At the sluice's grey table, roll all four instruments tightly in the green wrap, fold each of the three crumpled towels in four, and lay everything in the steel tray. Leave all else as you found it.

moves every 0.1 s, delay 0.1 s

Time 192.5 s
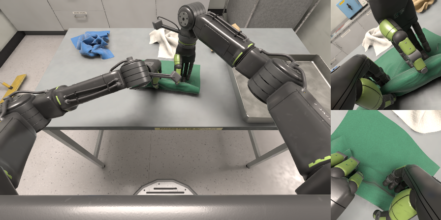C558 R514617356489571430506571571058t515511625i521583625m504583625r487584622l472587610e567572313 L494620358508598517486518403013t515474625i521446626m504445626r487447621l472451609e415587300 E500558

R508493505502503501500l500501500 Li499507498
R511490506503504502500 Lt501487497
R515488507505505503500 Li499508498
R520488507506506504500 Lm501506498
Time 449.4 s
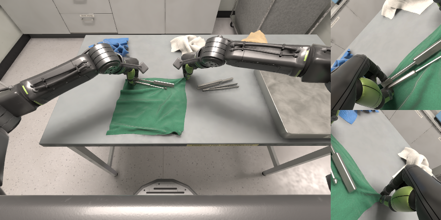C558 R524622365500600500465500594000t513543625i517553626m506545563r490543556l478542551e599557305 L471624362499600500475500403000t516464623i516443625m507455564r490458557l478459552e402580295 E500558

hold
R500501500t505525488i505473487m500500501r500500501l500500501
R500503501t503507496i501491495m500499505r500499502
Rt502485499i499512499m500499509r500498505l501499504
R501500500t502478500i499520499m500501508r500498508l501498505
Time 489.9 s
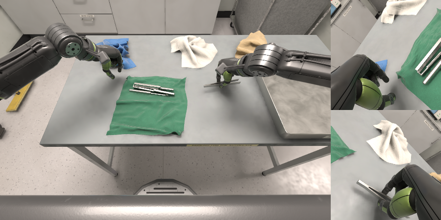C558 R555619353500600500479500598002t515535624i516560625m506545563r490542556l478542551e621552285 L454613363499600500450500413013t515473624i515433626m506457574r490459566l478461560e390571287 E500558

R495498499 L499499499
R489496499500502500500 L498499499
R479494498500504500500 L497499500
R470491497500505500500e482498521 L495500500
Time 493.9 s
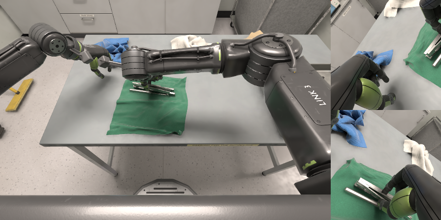C558 R487618350500600500523500597002t515535624i516560625m506545563r490542556l478542551e558558316 L444614364500600500448500415013t515473624i515433626m506457574r490459566l478461560e387570283 E500558

hold
Rt501506498i501494498
Rt501500500i500499500
Rt500498500i500502500
Rt500496500i500504500
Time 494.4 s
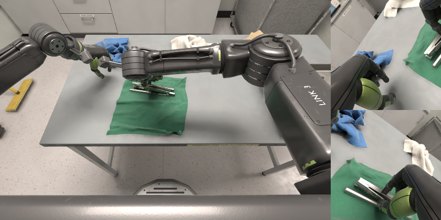C558 R487619350500600500523500597004t515534624i516560625m506545563r490542556l478542551e558558316 L444614364500600500448500415013t515473624i515433626m506457574r490459566l478461560e387570283 E500558

Rt500494500i500506500m500500502r500499502l500499501
Rt500494500m500500504r500497503l501498505
Rm500499504r500499506l500499503
Rm500499507r500499504l501498505
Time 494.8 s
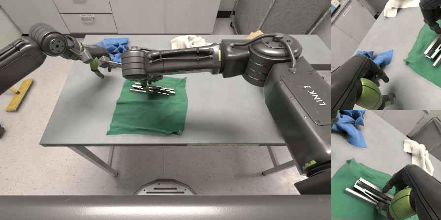C558 R487619350500600500523500597013t515528624i516566625m506545566r490540558l478540554e558558316 L444614364500600500448500415013t515473624i515433626m506457574r490459566l478461560e387570283 E500558

Rm500500505r500500503l500499504
Rm500501504r500500502
Ri499500500m500500502r500500502
Rm500500502r500500502l501500501
Rm500500502r500500502l501500501
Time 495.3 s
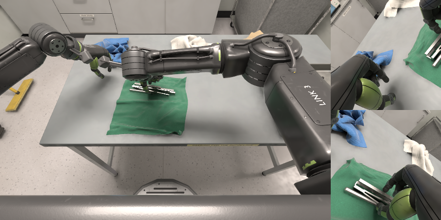C558 R487619350500600500523500597014t515527624i516567625m506544571r490540563l478539558e558558316 L444614364500600500448500415013t515473624i515433626m506457574r490459566l478461560e387570283 E500558

Rm500500502r500500502
hold
R501498499r500500501
R501496499e499496500 L502498499500501500500
R501493499e497492501 L503498500500502500500
R501490499e498492501 L505499501500503500500
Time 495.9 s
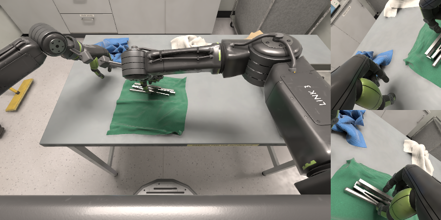C558 R487618350500600500523500597014t515527624i515567625m506544574r490540566l479539559e558557316 L444614364500600500447500415013t515473624i515433626m506457574r490459566l478461560e387569283 E500558

R503489499500498500500e504497500 L506500500500504500500
R506487501501496500500e509495500 L507497501501504500500
R511491503500493500500e515494500 L508499501500504501500
R515493505500490500500 L509500500500505501500
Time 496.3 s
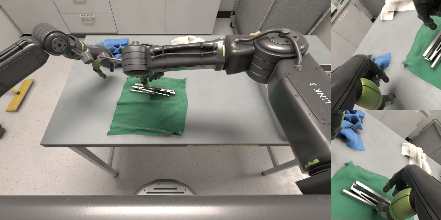C558 R487615350500600500521500598014t515527624i515567625m506544574r490540566l479539559e560555317 L446614365500600500443500418013t515473624i515433626m506457574r490459566l478461560e388570285 E500558

R519494506500487500500 L509499500500505500500
R522496506500485500500 L509499500500505500500
R523497507501485500500 L508499501501505500500
R524497508501484500500 L508499501501505500500
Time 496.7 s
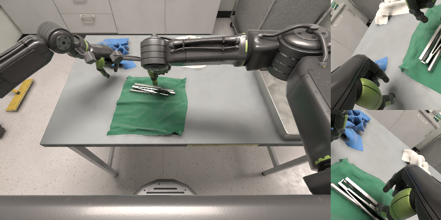C558 R495613353500600500502500600014t515527624i515567625m506544574r490540566l479539559e571553316 L450615365500600500437500423013t515473624i515433626m506457574r490459566l478461560e390571287 E500558

R523497508500484500500 L509499500500505500500
R523498508500484500500e530494491 L509499500500504500500
R523498508500484500500 L508499501500504500500
R523498507500484501500 L508499501500505500500
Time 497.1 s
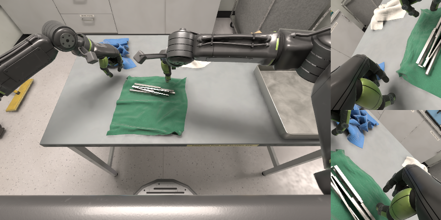C558 R505611357500600500478500597014t515527624i515567625m506544574r490540566l479539559e584551312 L453614366500600500431500427013t515473624i515433626m506457574r490459566l478461560e392571289 E500558

R521498507500484501500 L509498501500505500500
R519501507500484500500 L509500500500505500500
R516502507500485500500 L509500500500505500500
R514503506500485500500 L508500500500505500500
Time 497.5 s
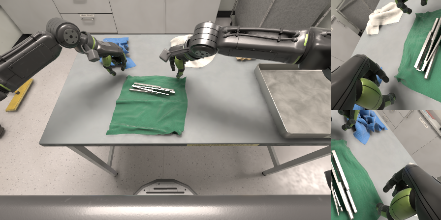C558 R513611360500600500455500589014t515527624i515567625m506544574r490540566l479539559e595550308 L456614367500600500426500433013t515473624i515433626m506457574r490459566l478461560e394572291 E500558

R512503506500484500500 L508499500500505500500
R512503506501484500500 L508499500500504500500
R511503506501485500500e505499497 L507499501500504500500
R510503505501487500500e503501498 L507499501501504500500
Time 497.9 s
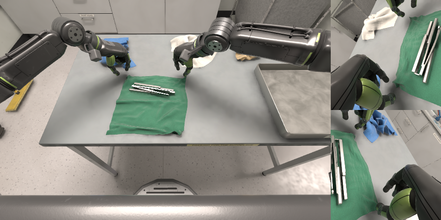C558 R519613364500600500435500576014t515527624i515567625m506544574r490540566l479539559e599551305 L460614367500600500421500438013t515473624i515433626m506457574r490459566l478461560e396572293 E500558

R508501504501490500500 L506499500501503500500
R505501502500493500500 L503500499500502500500
R502501500500496500500 L501499499
R501500499 L501499499
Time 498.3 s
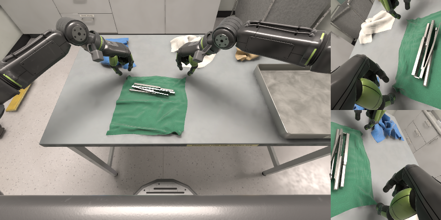C558 R522615366499600500424499565014t515527624i515567625m506544574r490540566l479539559e600552304 L462615368500600500419500442013t515473624i515433626m506457574r490459566l478461560e398573294 E500558

hold
hold
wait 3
R499499499
hold
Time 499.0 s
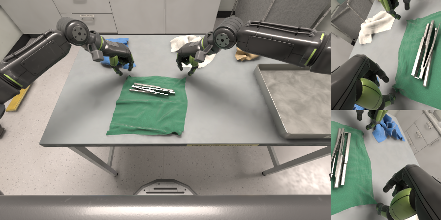C558 R522615366499600500423499564014t515527624i515567625m506544574r490540566l479539559e600553304 L462615368500600500418500442013t515473624i515433626m506457574r490459566l478461560e398573295 E500558

hold
hold
R500499498500499499500t500501500i500498500 L500499499500502500500t500499500i500501500
R500499498500497499500t500506499i501494499m500500499r500500499l500500499 L500499499500504500500
R500500498500495500500t500501500i500498500m500500501r500501500l500499500 L501500499500507500500
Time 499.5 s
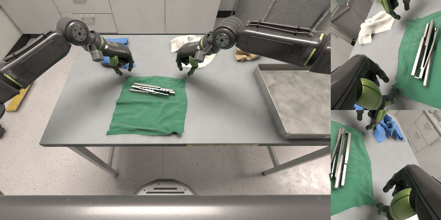C558 R522615366500600500423500564013t515527624i515567625m506544574r490540566l479539559e600553304 L462615368500600500418500443013t515473624i515433626m506457574r490459566l478461560e398573295 E500558

R500501498500494501500t500506499i501494499m500500499r500500499l500500499 L501500500500511500500
R500502498500492500500t500499500i500499500m500500501r500500501l500500501 L502501500500514500500
R500502498500491500500t501505499i501494499m500500498r500500499l500501499 L502501499501515500500
R500502498500490500500t500497501i499504501m500500501r500500501l500500501 L501502499501515500500
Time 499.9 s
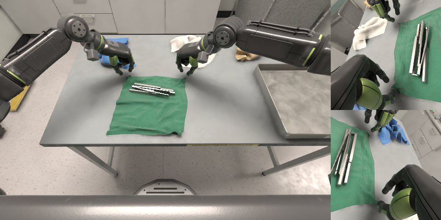C558 R522616365500600500417500556006t515532623i516562625m506544573r490540565l479539559e600554304 L463616368500600500410500456012t515472624i515434626m506457574r490459566l478461560e401573296 E500558

R500501498500490500500i499504501 L501502499500516500500
R500502497500490500500 L501501500500516500500
R500502497500490500500 L501501500500516501500
R500502497500490500500 L501502499500516501500
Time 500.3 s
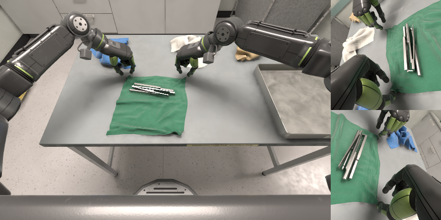C558 R522617365500600500410500543010t515529624i515565625m506544574r490540566l478539560e599557305 L463617368500600500402500479012t515472624i515434626m506457574r490459566l478461560e405574300 E500558

R500502498501491500500 L501502499500515500500
R499503498501492500500 L501503499500513500500
R499503498500493500500 L502503499500510500500
R500505498 L501505499500507500500
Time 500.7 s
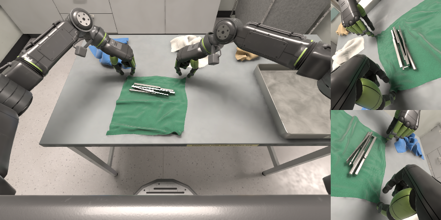C558 R521618364500600500405499530011t515529624i515565625m506544574r490540566l478539560e597560305 L463618368500600500400500501012t515472624i515434626m506457574r490459566l478461560e411574303 E500558

R501506499500498500500 L500506499
R501507499e497500502 L500506499500501500500
R500507499e497500502 L501506499
R500506499e497505501 L501506499
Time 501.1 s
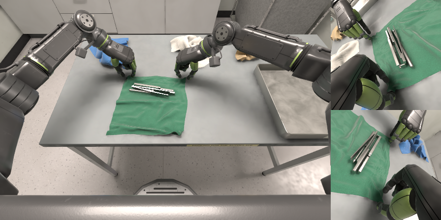C558 R521621364500600500403500525011t515529624i515565625m506544574r490540566l478539560e596561306 L463621368500600500400500508012t515472624i515434626m506457574r490459566l478461560e413574304 E500558

R500506499e497504501 L500505499
R500503499e498504500 L500503499
R500501499e498502501 L500502498
Re498501501
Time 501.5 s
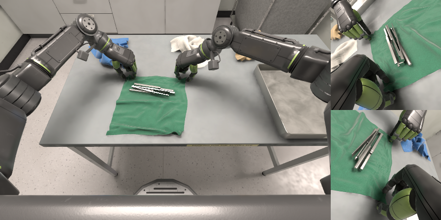C558 R521624364500600500403500525011t515529624i515565625m506544574r490540566l478539560e596562306 L464624368500600500400500508012t515472624i515434626m506457574r490459566l478461560e414575304 E500558

R500499499
Li499501500
hold
Rt500505500i501495500 Lt500495500i500506500
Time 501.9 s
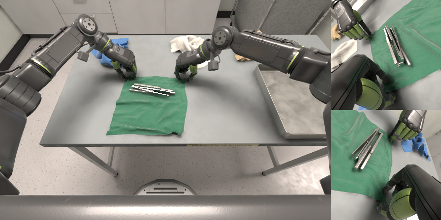C558 R521625364500600500403500526011t515529624i515565625m506544574r490540566l478539560e596563306 L464624368500600500400500508011t515472624i515435626m506457574r490459566l478461560e414575304 E500558

hold
Ri501495500 Lt500495500i501507500
Rt500504500i500495500 L500501499500500501500t500495500i501507500
Rt500504500i500495500 Lt500496500i501507500
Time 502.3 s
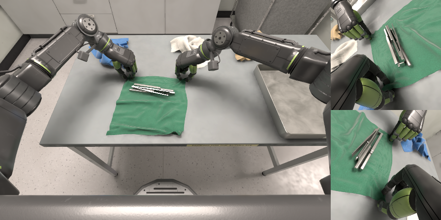C558 R521625364500600500403500526004t515533624i516560626m506544574r490540566l478539560e596563306 L464624368501600500400501508004t515467624i515440626m506457574r490459566l478461560e414575304 E500558

Ri500494500 Lt500495500i501508499
Rt500504500i501494500 L498501499t500495500i501509499
R500500499t500504500i501493499 Lt500495500i501508498
Ri501492498 Lt500495500i501507498
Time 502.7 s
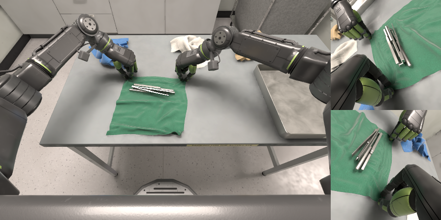C558 R521624364500600500403499526000t515538624i516555627m506544574r490540566l478539560e596563306 L464624368500600500400500508000t515462625i516446626m506457574r490459566l478461560e414575305 E500558

Rt499504500i501492498 Lt500495500i501503499
Rt499504500 Lt501488496i502513496m500500499r500500499l500500499
Rt499506500i500498500 Lt502478491i504524490m500500497r500500497l501500497
Rt500507498i501492498 Lt503470485i506532484
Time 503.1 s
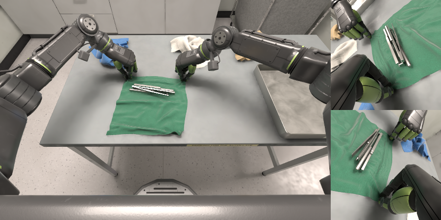C558 R521624364500600500403500526000t515540625i516553626m506544574r490540566l478539560e596563306 L464624368500600500400500508000t515461625i516447626m506457573r490459566l478461559e414575305 E500558

Rt501517493i503481493m500500497r500500498l500500498 Lm500500497r500500497l501499497
Rt503526487i505473486r500500497l501500497 Lm500500497r500500497l501499497
Rt503528486i505470484m500500497 Lm500500497
Rt504529486i504471484m500500497r500500497l501501497 Lm500500497r500500497l500500498
